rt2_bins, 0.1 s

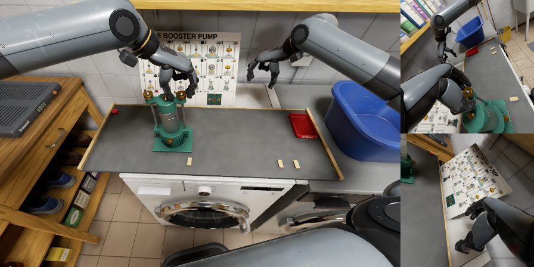R 623 -354 165, 0 -1 -100, 81 58 -1, 67, tips 16 5 124, 27 88 125, 6 89 125, -13 41 67. L 515 -40 238, -1 1 -100, -13 99 1, 33, tips 17 -22 123, 26 -72 125, 6 -72 124, -13 -40 67. Base. Head -12 52. Camera 124 -15 547, 61 -13 -78, -21 -98 0

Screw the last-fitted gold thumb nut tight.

0 128 128 128 128 128 128 74 128 128 128 128 128 128 128 128 128 128 128 128 128 127 128 128 127 163 167 128 128 128 128 128 128 128 128 128 128 128 128 128 128 128 128 128
